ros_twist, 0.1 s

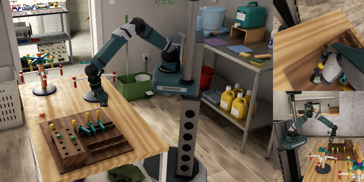R 435 345 131, 39 -45 -80, -72 39 -57, 14, tips 17 26 107, 17 68 108, 7 44 74. Base. Camera -40 1785 978, 15 -88 -46, -98 -17 0

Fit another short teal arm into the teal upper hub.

twist: {linear: {x: -0.060, y: 0.105, z: -0.059}, angular: {x: 0.05, y: 0.23, z: 1.41}}
gripper: {position: 0.014}
thumb: {thumb_x: 0.000, thumb_y: 0.000, thumb_z: 0.000}
index: {index_x: 0.000, index_y: 0.000, index_z: 0.000}
middle: {middle_x: 0.000, middle_y: 0.000, middle_z: 0.000}
cmd_vel: {linear: {x: 0.000, y: 0.000}, angular: {z: 0.00}}
